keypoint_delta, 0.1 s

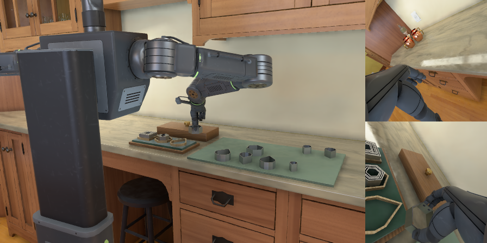R 46 310 1262, 0 100 0, 5 0 100, 47, tips 12 10 104, 20 70 105, 5 70 105, -8 35 48, -18 34 43. L -647 202 1335, 0 100 0, 33 0 -94, 81, tips 13 10 103, 18 -89 104, 3 -90 105, -11 -90 102, -24 -88 86. Base. Camera 403, -1 22 98, 100 3 0

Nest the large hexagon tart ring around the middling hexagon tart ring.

R431500518499500515499500486t502525495i499487498m500488497r500500500l500500500 L500500500 B500500500
